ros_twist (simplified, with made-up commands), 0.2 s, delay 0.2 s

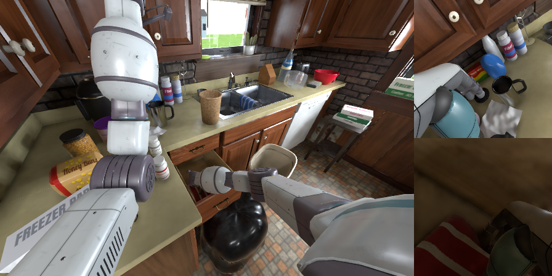R 711 -368 466, 1 0 -100, -4 -100 0, 92, tips 21 -11 153, 29 125 155, 6 79 154. L 819 -145 1273, 0 0 -100, -100 0 0, 119, tips 21 13 152, 30 -130 154, 6 -130 154. Camera 201 -45 1429, 67 -41 -62, -52 -86 0

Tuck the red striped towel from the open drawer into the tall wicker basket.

right_twist: {linear: {x: 0.000, y: 0.000, z: 0.000}, angular: {x: 0.00, y: 0.00, z: 0.00}}
right_gripper: {position: 0.089}
right_thumb: {thumb_x: 0.000, thumb_y: 0.000, thumb_z: 0.000}
right_index: {index_x: 0.000, index_y: 0.000, index_z: 0.000}
right_middle: {middle_x: 0.000, middle_y: -0.010, middle_z: 0.000}
left_twist: {linear: {x: 0.000, y: 0.000, z: 0.000}, angular: {x: 0.00, y: 0.00, z: 0.00}}
left_gripper: {position: 0.119}
left_thumb: {thumb_x: 0.000, thumb_y: 0.000, thumb_z: 0.000}
left_index: {index_x: 0.000, index_y: 0.000, index_z: 0.000}
left_middle: {middle_x: 0.000, middle_y: 0.000, middle_z: 0.000}
